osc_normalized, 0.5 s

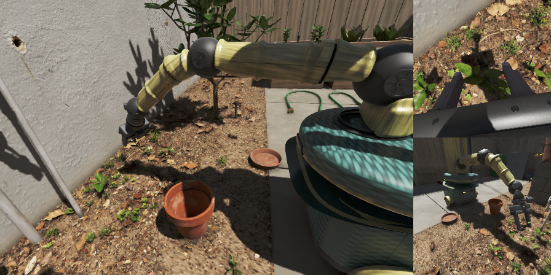R 828 -150 174, 52 -29 -80, -43 -90 4, 64. Camera 314 455 586, 24 -83 -51, -97 -24 -6

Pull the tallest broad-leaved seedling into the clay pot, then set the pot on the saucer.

[-0.297, 0.234, 0.243, 0.041, -0.014, 0.268, -0.13]
